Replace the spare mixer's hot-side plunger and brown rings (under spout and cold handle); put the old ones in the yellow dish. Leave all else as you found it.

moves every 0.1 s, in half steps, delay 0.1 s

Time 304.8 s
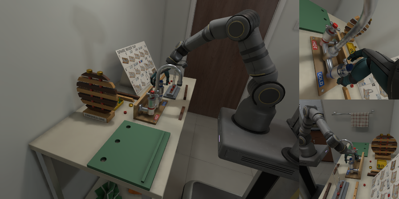C529 R524589461500600500403500475075t513497604i520583606m505584605e586507412

hold
hold
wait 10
R500494500
R500468500
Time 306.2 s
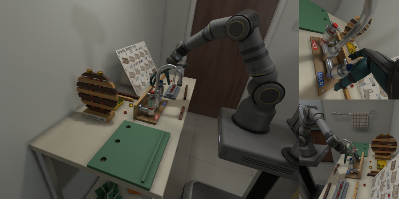C529 R525589461500600500403500475081t513490603i520587605m506589605e586507412

R501438501
R512410508
R526396516e535478483
R551402530
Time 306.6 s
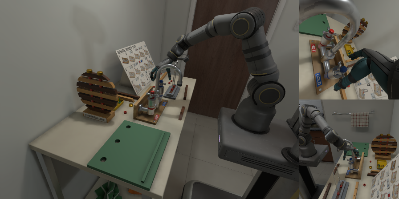C529 R526577462500600501403500475081t513490603i520588605m506589605e591504410

R570414539
R575434542
R567450537
R542470525
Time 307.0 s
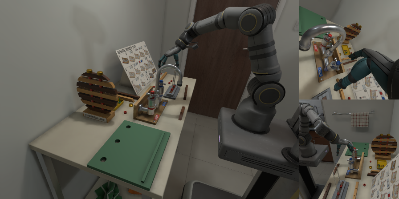C529 R536566467500600501403500475081t513490603i520588605m506589605e596502409

R520486513
hold
hold
hold
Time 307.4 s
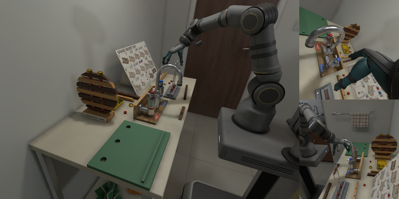C529 R540563470500600500403500475081t513490603i520588605m506589605e598501410

R500500500
hold
hold
hold
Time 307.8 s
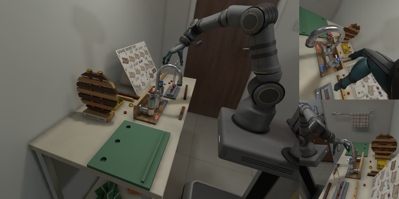C529 R540563469500600500403500475081t513490603i520588605m506589605e598501410

hold
hold
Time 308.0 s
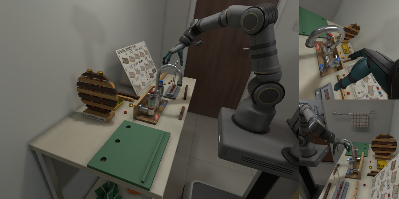C529 R540563469500600500403500475081t513490603i520588605m506589605e598501410

hold
hold
hold
hold
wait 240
done
